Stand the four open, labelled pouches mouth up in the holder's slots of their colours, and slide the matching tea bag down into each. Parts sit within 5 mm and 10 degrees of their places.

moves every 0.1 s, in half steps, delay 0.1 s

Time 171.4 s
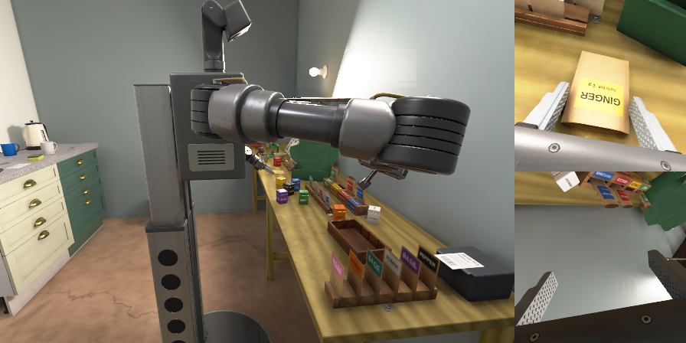C516 R604562460537541584418472550110e560517343 L526621659583556506507500400070e469536614

hold
hold
L500500500500500500497
hold
hold
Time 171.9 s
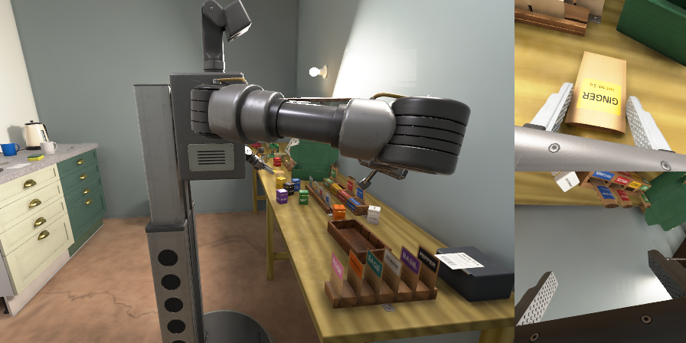C516 R604562460537541584418472550110e560517343 L526621659583556506507500400063e469536614

hold
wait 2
L500484500
L500468500
L500462500492494501500
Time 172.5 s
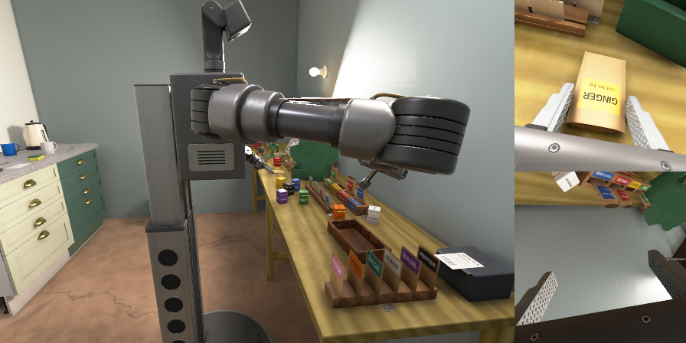C516 R604562460537541584418472550110e560517343 L526619659583556506507500400062e469535615

L501470496480488503500
L503474492470484502500
L505474491466480504500
L507472488464478505500
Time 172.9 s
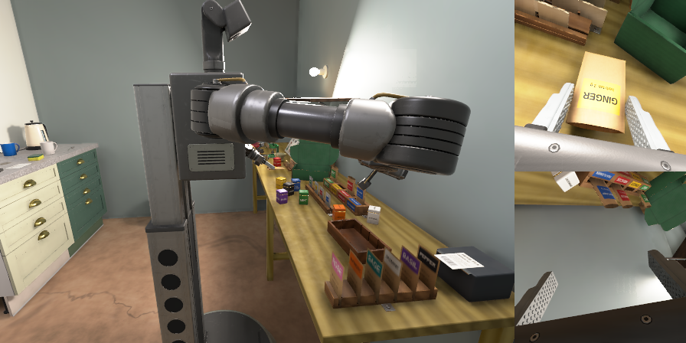C516 R604562459537541584418472550110e560517343 L526614658582557505514489401062e467525617

L511468483464478505500
L513468477464478505500
L514466473464478505500
L514466468464478505500
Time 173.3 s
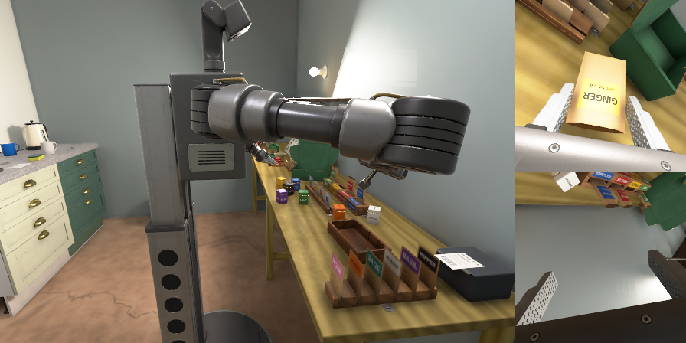C516 R604562460537541584418472550110e560517343 L528607655579561502531464412062e462515618

L518464466464478505500
L519462462465476506500
L518460456465476506500
L517460452465476506500
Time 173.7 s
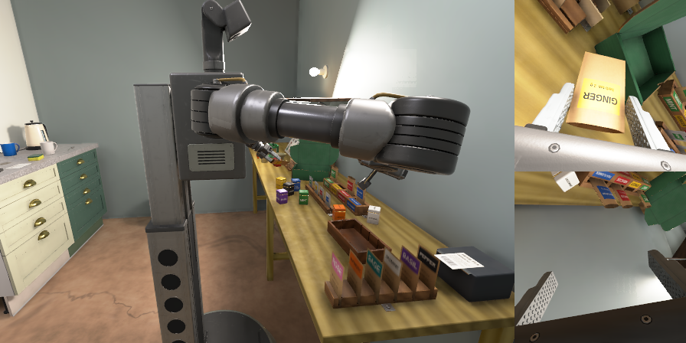C516 R604562460537541584418472550110e560517343 L532600648577564500545445430062e457506617

L518460451465476506500
L520460447465476506500
L518460443465476506500
L518458441465476506500
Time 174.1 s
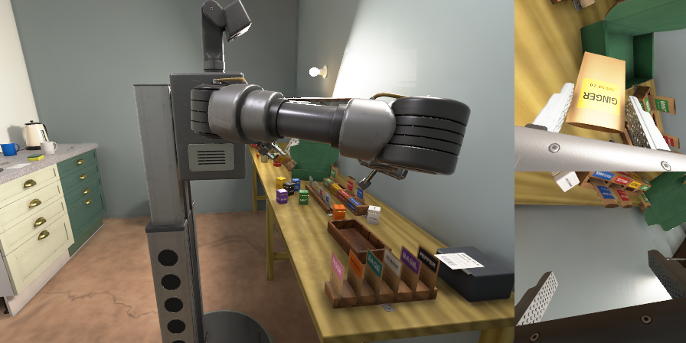C516 R604562460537541584418472550110e560517343 L535593639575566497556434450062e451498616

L519458436466476509500e475476491
L520458432466476509500
L520458432467476507500
L518458431467474507500
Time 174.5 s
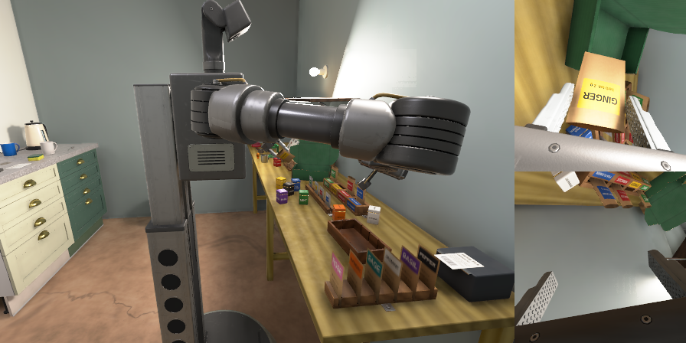C516 R604562460537541584418472550110e560517343 L540584625573569494566428480062e447493614

L518460428467474507500
L520462425467474510500
L521464423467474510500
L521466423468474508500
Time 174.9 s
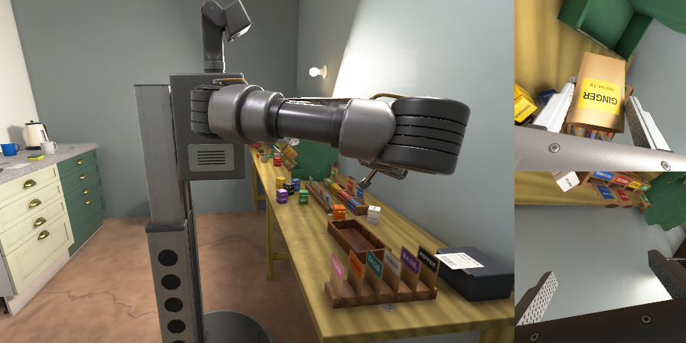C516 R604562460537541584418472550110e560517343 L543577612571570492571430506062e444490612

L522468421468472508500
L525470421469472511500
L528472424469472511500
L531476423470470510500
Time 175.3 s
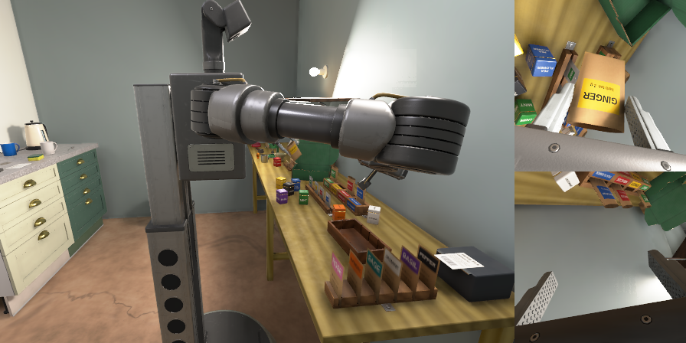C516 R604562460537541584418472550110e560517343 L549570596568573489571440536062e446490613

L536480424470470510500
L539486426471470511500
L545490428470470512500
L548496434473468512500
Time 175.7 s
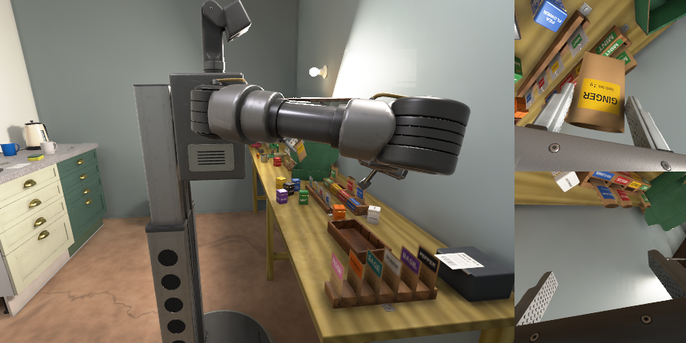C516 R604562460537541584418472550110e560517343 L556567581565575488564454561062e455496616

L555502439473468512500
L562508442476466512500
L570514448476464512500e633590481
L577522453477464513500e634572469
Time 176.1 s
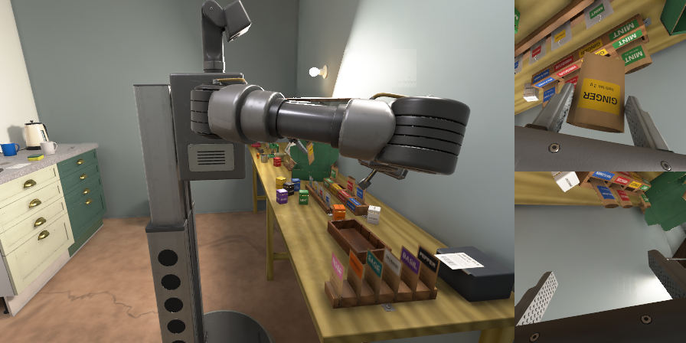C516 R604562460537541584418472550110e560517343 L567567569562578488551471581062e476514618

L583528458479464511500e624546464
L585536465481464511500e614524459
L591542474483462512500e604512459
L592550482484460511500e595516455
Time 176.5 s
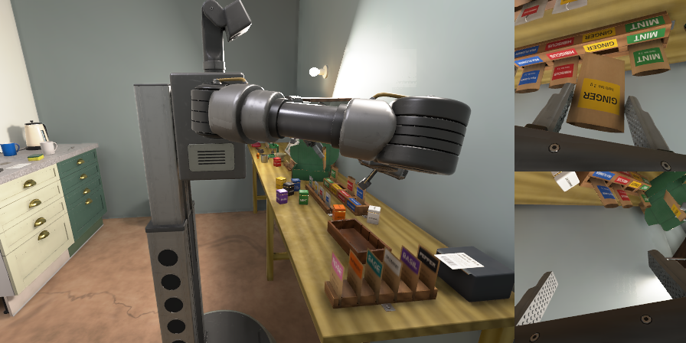C516 R604562460537541584418472550110e560517343 L584573562558581492531487594062e500525612

L590554488485460509500
L579558495490460507500
L564556502491462505500
L543548503495466504500
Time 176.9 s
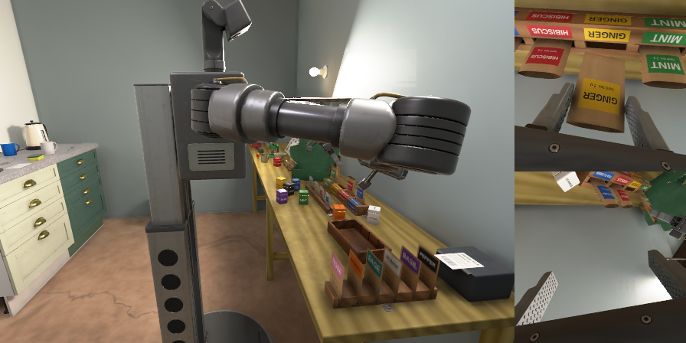C516 R604562460537541584418471550110e560517343 L601584560554584499505497600062e518529603

L522536504496474502500
L508522503499484502500
L500512503
L499504502
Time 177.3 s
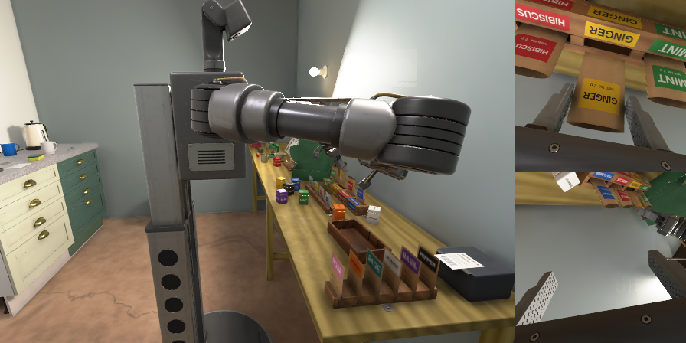C516 R604562460537541584418472550110e560517343 L606590560552585505490500599062e524533597

hold
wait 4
L499500502
hold
hold
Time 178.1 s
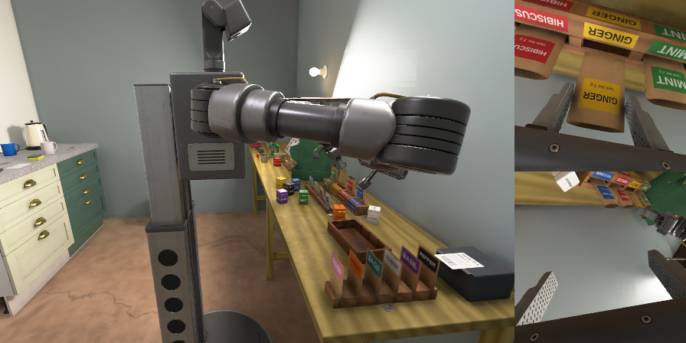C516 R604562460537541584418472550110e560517343 L606590560552585506489500599062e524534597

hold
L498510499501498498500
L497524498
L497536498
L500540497
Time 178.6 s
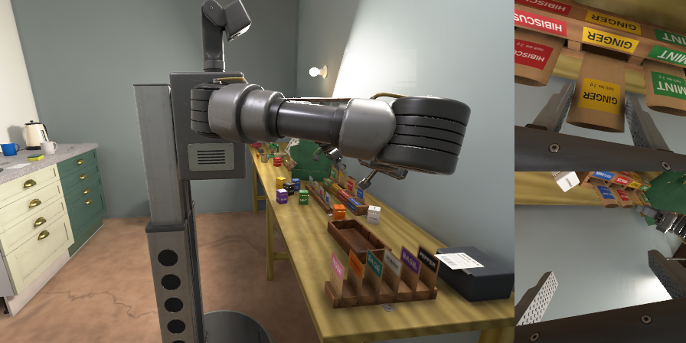C516 R604562459537541584418472550110e560517343 L605593560553585506489499599062e524535597

L500540497
L500534497
L498522499
L498510499500500500521
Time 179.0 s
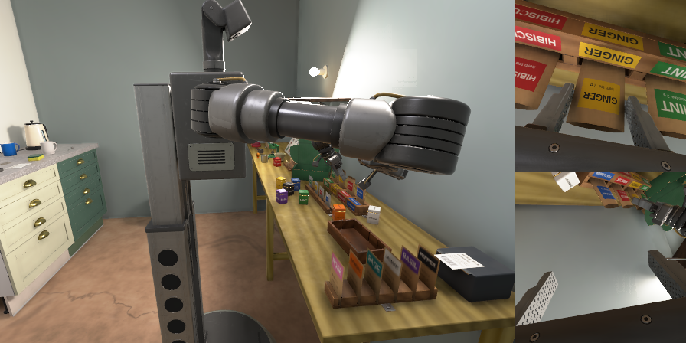C516 R604562460537541584418472550110e560517343 L605601560553585506489500599062e522539596

hold
hold
hold
hold
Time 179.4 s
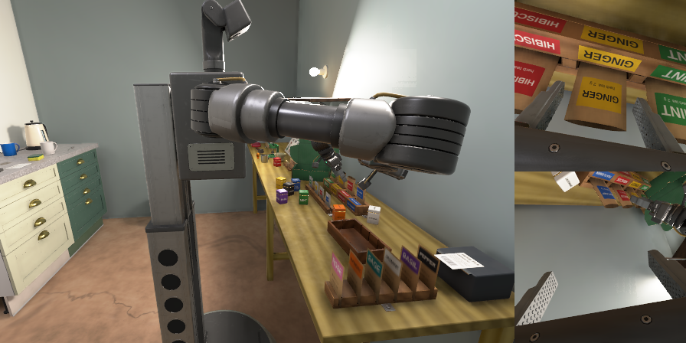C516 R604562460537541584418472550110e560517343 L605601560553585507489499599083e522540596

hold
hold
hold
hold
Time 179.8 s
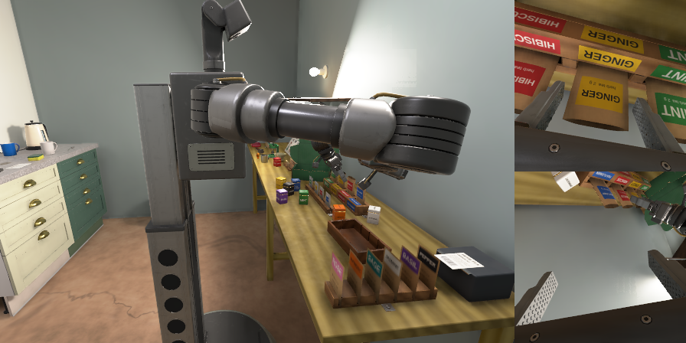C516 R604562460537541584418472550110e560517343 L605601560553585506489500599083e522540596

L496484499
L490466500
L483440499
L472430501500498500500e503448515
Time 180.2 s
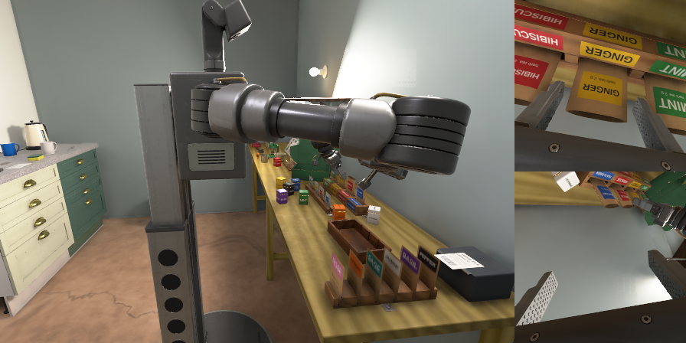C516 R604562460537541584418471550110e560517343 L604597560553585506489500599083e522538597

L448450515498494506500e488430531
L422484536495490514485e464432543
L403516551493492515500e434460550
L395530555495496514500e417484549
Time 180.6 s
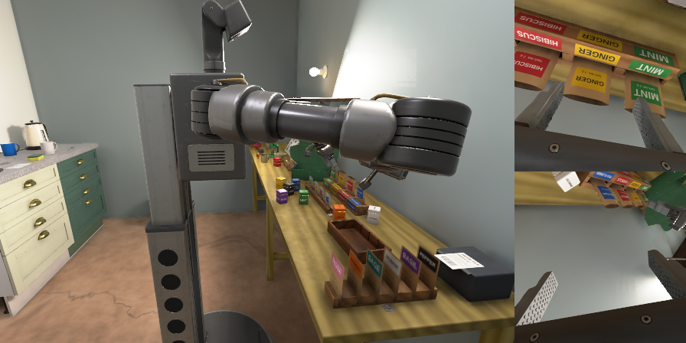C516 R604562459537541584418471550110e560517343 L595589562550586507485500599083e520527602

L391524553497502510500e408486548
L399508546500504510500
L427508532501508508500
L456516522502508507500
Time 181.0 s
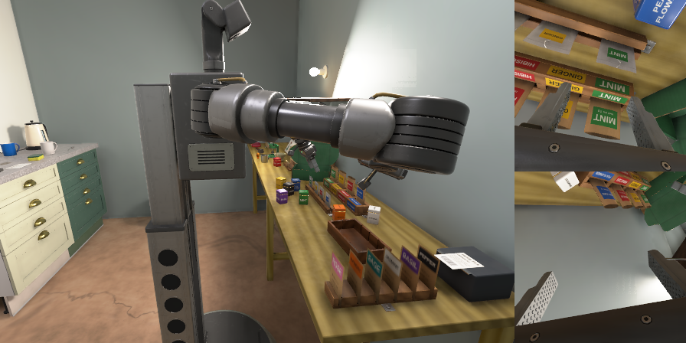C516 R604562460537541584418472550110e560517343 L572593573543590505485501599068e503523611

L483518512502506504500
hold
hold
hold
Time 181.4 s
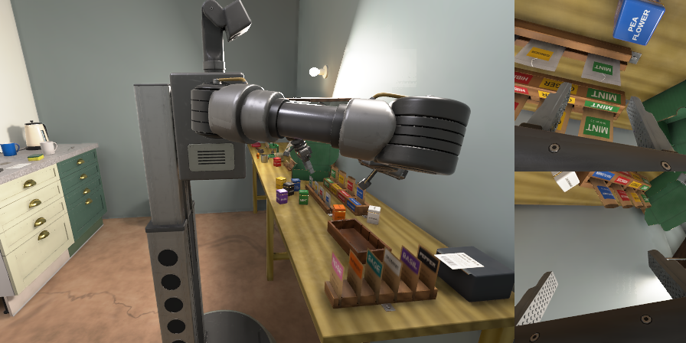C516 R604562460537541584418472550110e560517343 L569596575541591505489500599068e497523613

hold
L501512498500502500500
L503524500
L506538499
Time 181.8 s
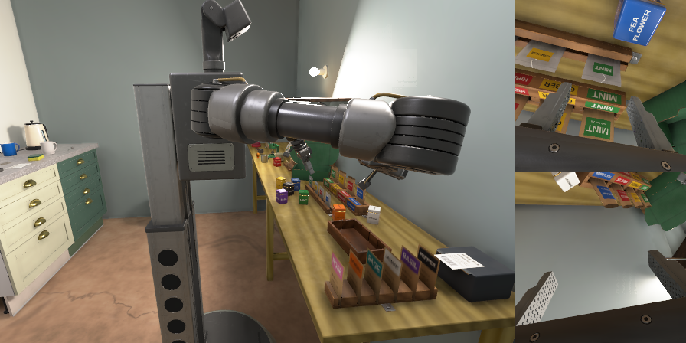C516 R604562459537541584418472550110e560517343 L569596575541591504489500599068e497523613

L507542500500502500497
L506536499
L504524501
L503510500500500500497
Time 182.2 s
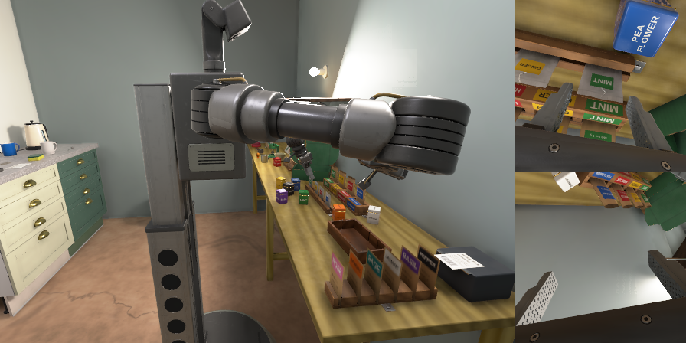C516 R604562460537541584418472550110e560517343 L570605575540591504490500600065e498526612

hold
L500498497500500500497
hold
L500500500500500500497
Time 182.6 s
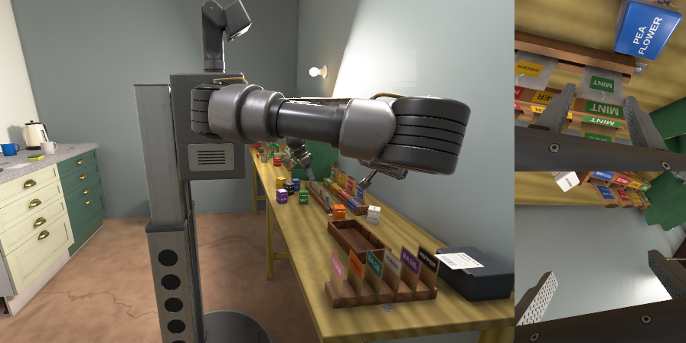C516 R604562460537541584418472550110e560517343 L570605575540591504490500600059e498527612

hold
L500500500500500500497
hold
hold
L500482500500500500496
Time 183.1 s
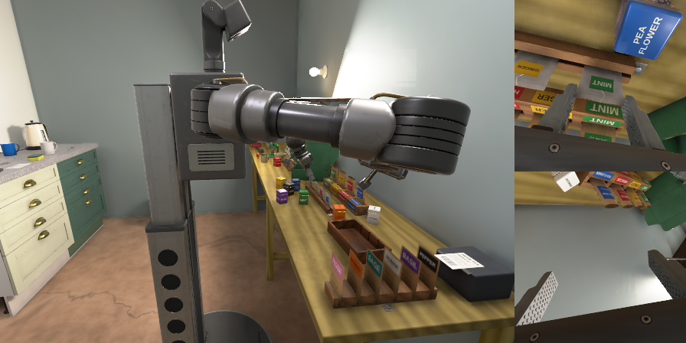C516 R604562460537541584418472550110e560517343 L570605575540591504490500600055e498527612

L500464500500500500509
L503440500501502498500
L513424500501504498500
L542416502501506496500
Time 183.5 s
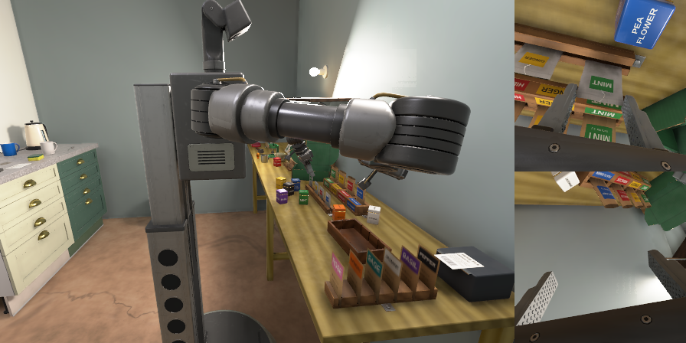C516 R604562460537541584418472550110e560517343 L571599575541591504491500600055e498525613

L575420507502506497500
L596428516502506497500e557468481
L600432524503502500500e563454477
L598434533503498500500e562446475
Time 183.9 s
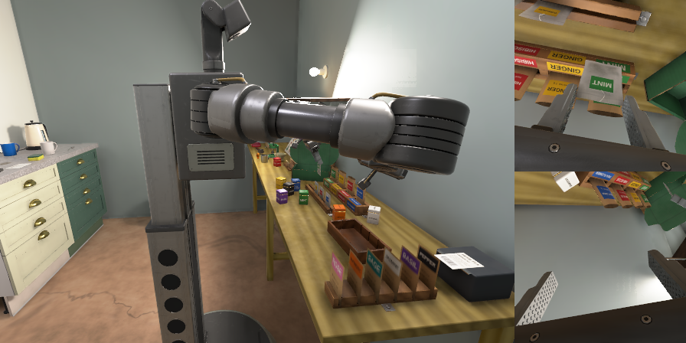C516 R604562460537541584418472550110e560517343 L580585576543590503494499600055e505520611

L591442532502494501500e565446472
L571470526503492502500e555464471
L551498519502492504500
L527514511
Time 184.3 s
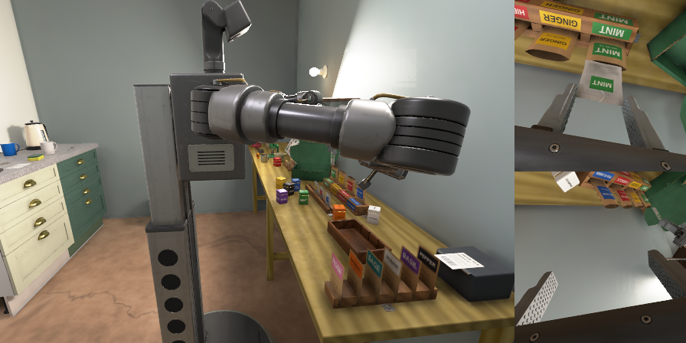C516 R604562460537541584418472550110e560517343 L599573582542591504493499600055e517510605

L510512503500496500500
L500504500
hold
hold
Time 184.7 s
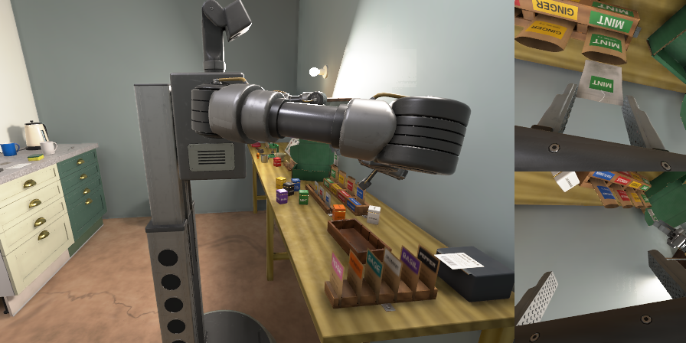C516 R604562460537541584418471550110e560517343 L604575584540591507489498599055e521510603

hold
hold
hold
L498512499500500503500
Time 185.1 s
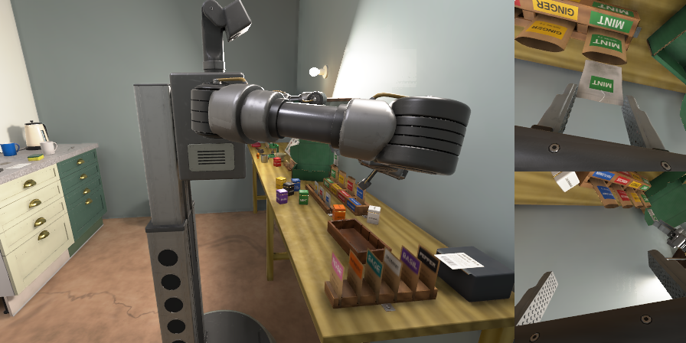C516 R604562460537541584418471550110e560517343 L604575584541591507489498599055e521510603

L498524499500502503500
L500540500
L500548503
L499556502
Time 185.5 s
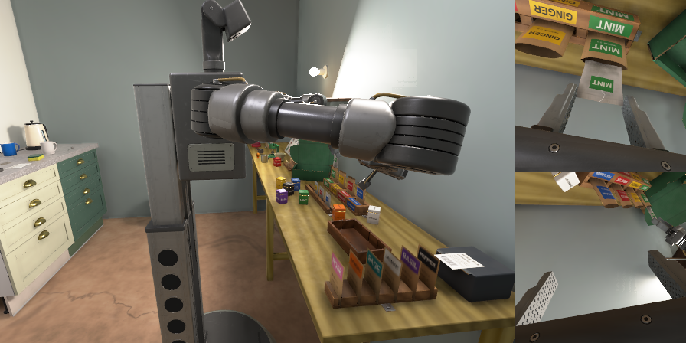C516 R604562459537541584418471550110e560517343 L604579584540592506490497599055e521512603

L497552500
L498544499
L500530500500500500512
L500516500
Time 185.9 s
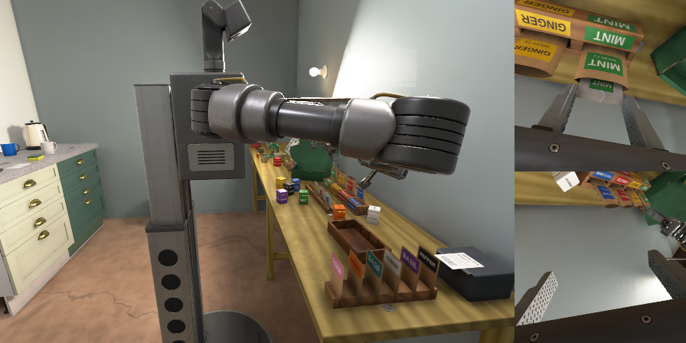C516 R604562460537541584418472550110e560517343 L603589584539592506490497599055e521517603

hold
hold
hold
hold
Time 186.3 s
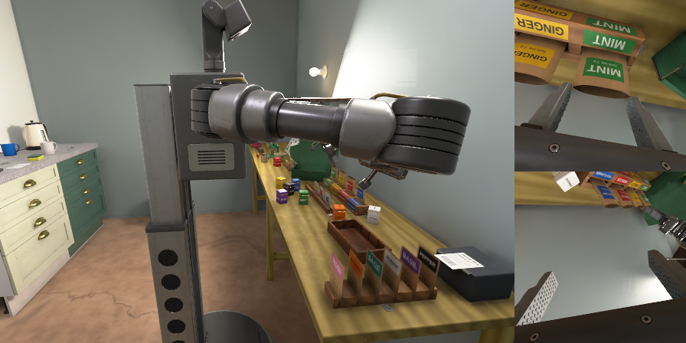C516 R604562460537541584418472550110e560517343 L604591584539592506490497599067e521518603

hold
hold
L500484500
L498468496
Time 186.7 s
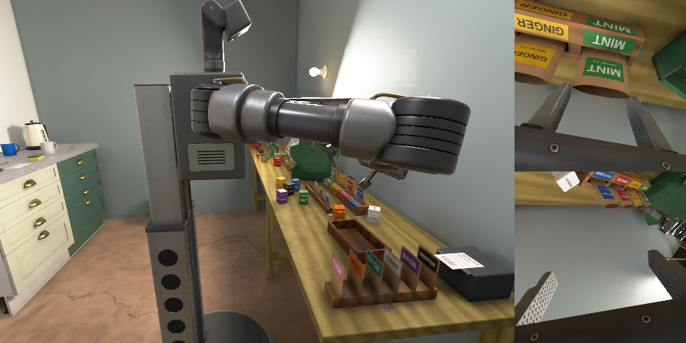C516 R604562460537541584418472550110e560517343 L604591584539592506490497599067e521518603

L486458482498498503500
L469466461495498506500e503478500
L446492439493498510500e499488502
L426522426494500511500e495500504
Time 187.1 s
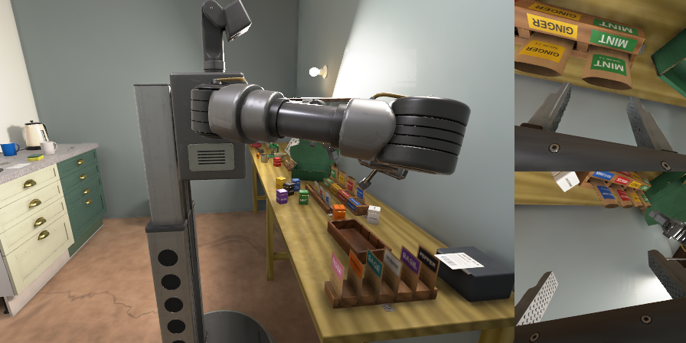C516 R604562460537541584418472550110e560517343 L601585580538592505489499599067e521515603

L412534420495500509500e491500505
L406532423497500510500e498494503
L403522426497500510500e504478498
L410518433499500512500e515474491
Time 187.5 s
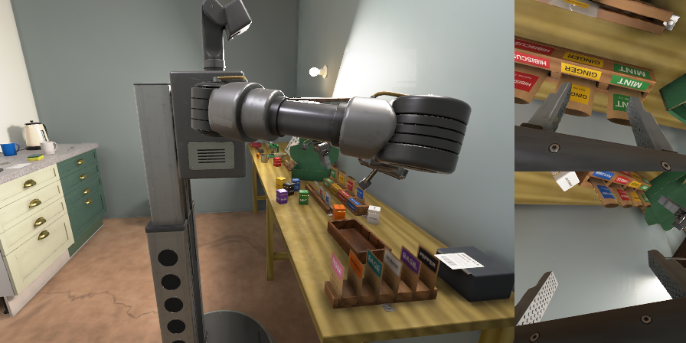C516 R604562460537541584418472550110e560517343 L585589565532595503489501599067e520514604

L436520448501502511500e523482487
L462534468501502511500e523502487
L487528487e514510488
L497516498e505502496
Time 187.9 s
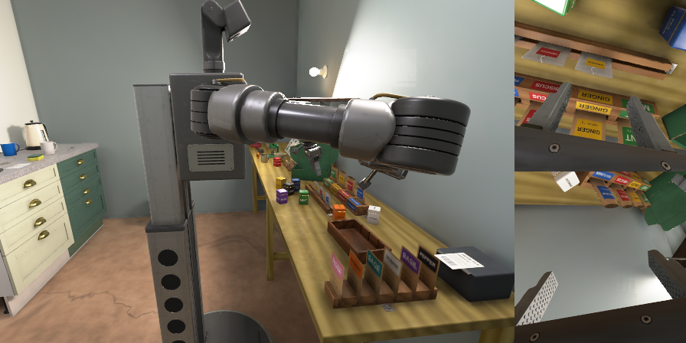C516 R604562459537541584418472550110e560517343 L572594555526597503489500599067e523511602

Le501498498
hold
hold
hold
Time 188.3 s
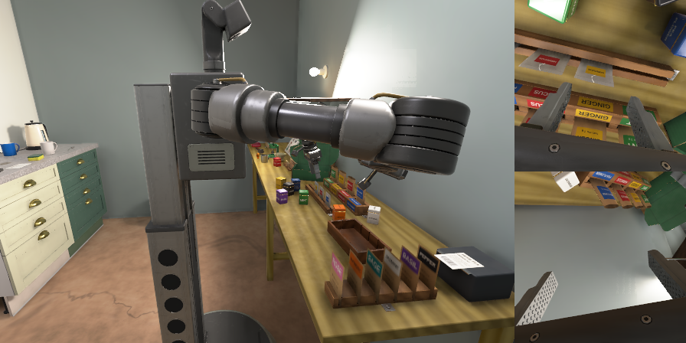C516 R604562460537541584418472550110e560517343 L572596555524597503489500599067e524512601

hold
hold
L502508494500502500500
L503520490
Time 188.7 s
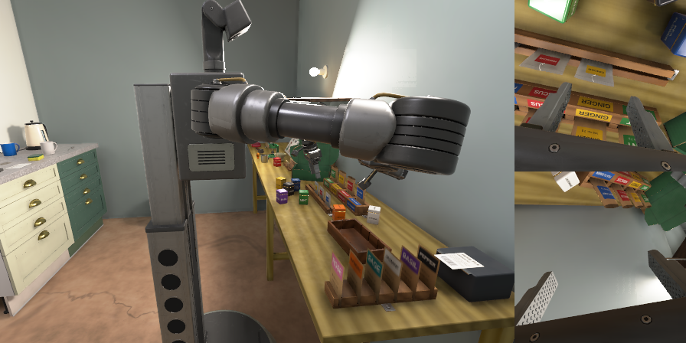C516 R604562460537541584418472550110e560517343 L572596555524597503489500599067e524512601

L505536486500504503500
L506544489500502503497
L505538494
L501526498
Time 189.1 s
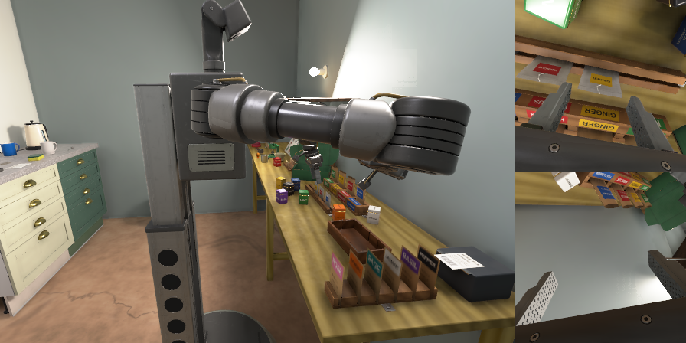C516 R604562459537541584418472550110e560517343 L573602552523597502491500600067e526515599

L500514500498502499497
hold
L500500500500500500497
hold
